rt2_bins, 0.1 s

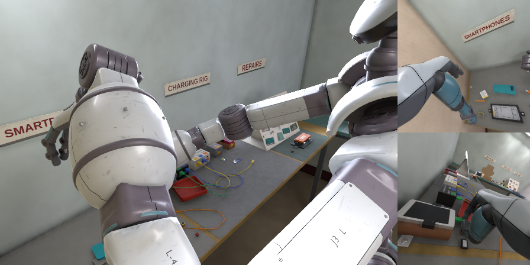R 737 -83 40, 3 -29 -96, -50 -83 24, 0, tips 24 49 134, 28 66 136, 9 55 79. L 619 414 489, 0 0 -100, -99 -17 0, 119, tips 22 14 152, 30 -130 154, 6 -130 154. Base. Camera 137 771 825, 41 -80 -44, -89 -46 0

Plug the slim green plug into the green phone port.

0 128 128 128 128 128 128 255 128 122 130 127 135 130 128 130 131 128 128 128 128 128 128 0 128 128 128 128 128 128 128 128 128 128 128 128
